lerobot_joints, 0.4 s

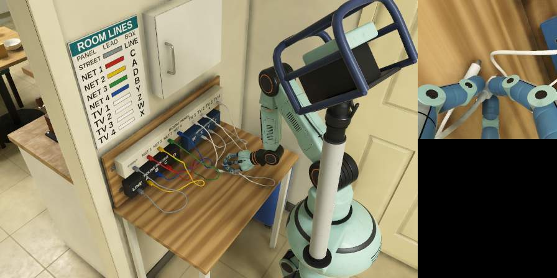R joints 22 46 138 -32 -64 59, 453 -71 55, 79 17 -58, 45 -82 37, 9, tips 0 -11 147, 8 5 146, -11 11 147. Torso joints 300. Base. Camera -186 913 1200, 46 -61 -64, -80 -60 -1
{"j1.pos": 21.7, "j2.pos": 46.3, "j3.pos": 138.4, "j4.pos": -31.6, "j5.pos": -64.1, "j6.pos": 58.6, "grip.pos": 6, "thumb_x.pos": 0.0, "thumb_y.pos": -11.4, "thumb_z.pos": 147.2, "index_x.pos": 8.4, "index_y.pos": 5.1, "index_z.pos": 145.8, "middle_x.pos": -11.3, "middle_y.pos": 10.8, "middle_z.pos": 146.7, "t1.pos": 300.2, "forward.pos": 0.0, "left.pos": 0.0, "turn_left.pos": 0.0}

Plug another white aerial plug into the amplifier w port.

{"j1.pos": 15.0, "j2.pos": 39.1, "j3.pos": 140.3, "j4.pos": -23.4, "j5.pos": -62.2, "j6.pos": 60.7, "grip.pos": 0, "thumb_x.pos": 0.0, "thumb_y.pos": -2.6, "thumb_z.pos": 143.4, "index_x.pos": 5.3, "index_y.pos": 4.3, "index_z.pos": 144.6, "middle_x.pos": -3.5, "middle_y.pos": -0.4, "middle_z.pos": 140.6, "t1.pos": 300.3, "forward.pos": 0.0, "left.pos": 0.0, "turn_left.pos": 0.0}
